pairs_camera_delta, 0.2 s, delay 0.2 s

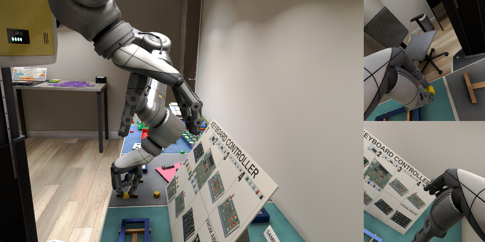R -42 10 443, -1 96 30, 98 -5 19, 104, tips 9 -10 133, 25 112 135, 7 113 135, -11 113 131. L -165 208 718, -10 96 26, 94 0 33, 3, tips 16 -35 134, 17 -62 136, 7 -48 73, -11 -45 64. Base. Camera 480, 6 -96 -28

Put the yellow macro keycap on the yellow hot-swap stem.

R: position x=+0 y=+0 z=+1 rotation rx=-0.1 ry=+0.0 rz=+0.0 | L: position x=+17 y=-41 z=+87 rotation rx=+0.1 ry=-0.1 rz=+0.3 grip=-3 thumb thumb_x=+1 thumb_y=-5 thumb_z=-1 index index_x=+1 index_y=+5 index_z=-1 middle middle_x=+0 middle_y=+0 middle_z=+1 ring ring_x=+0 ring_y=+0 ring_z=+0 | base forward=+0 left=+0 turn_left=+0.0
